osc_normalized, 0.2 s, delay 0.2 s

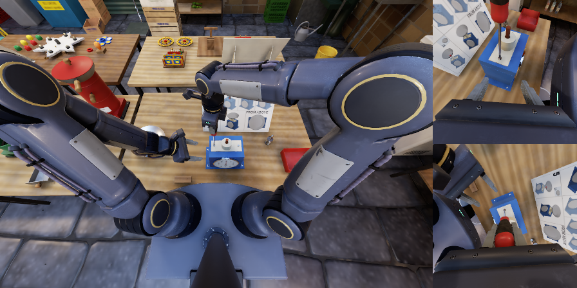R 365 11 313, 0 0 -100, 96 -27 1, 29. L 321 89 186, 21 -67 -72, -96 -30 0, 72. Base. Head 0 62. Camera 37 1 788, 47 0 -88, 0 -100 0

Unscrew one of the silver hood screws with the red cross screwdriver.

[-0.001, -0.001, -0.013, -0.001, 0.002, 0.313, 1.00, -0.002, 0.001, 0.001, 0.000, 0.000, 0.000, -0.31, 0.000, 0.000, 0.000, 0.000, 0.000]
